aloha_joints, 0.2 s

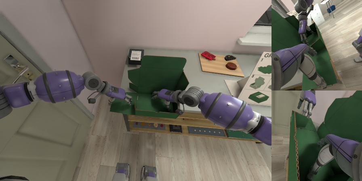R joints 52 49 -69 100 54 -36 -3, 428 -117 814, 4 3 -100, 62 78 5, 96, tips 15 -16 120, 24 105 124, 7 107 126, -10 41 66. L joints 67 53 -82 102 84 -42 -40, 390 126 841, -1 3 -100, -19 98 3, 96, tips 15 12 123, 24 -106 124, 6 -107 125, -10 -40 66. Torso joints 500. Base. Head 5 55. Camera 116 7 1383, 57 5 -82, 9 -100 0
[1.168, 0.920, -1.439, 1.781, 1.466, -0.733, -0.690, 1.00, 0.015, 0.012, 0.123, 0.024, -0.106, 0.124, 0.006, -0.107, 0.125, -0.010, -0.040, 0.066, 0.905, 0.852, -1.201, 1.754, 0.936, -0.621, -0.048, 1.00, 0.015, -0.016, 0.120, 0.024, 0.105, 0.124, 0.007, 0.107, 0.126, -0.010, 0.041, 0.066, 0.500, 0.000, 0.000, 0.000, 0.094, 0.966]

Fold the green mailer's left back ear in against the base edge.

[1.185, 0.897, -1.384, 1.595, 1.702, -0.823, -1.018, 1.00, 0.015, 0.012, 0.123, 0.024, -0.106, 0.124, 0.007, -0.107, 0.125, -0.010, -0.040, 0.066, 0.913, 0.841, -1.214, 1.735, 0.945, -0.655, -0.051, 0.96, 0.015, -0.016, 0.120, 0.023, 0.106, 0.124, 0.007, 0.094, 0.128, -0.010, 0.041, 0.066, 0.500, 0.000, 0.000, 0.000, 0.091, 0.965]
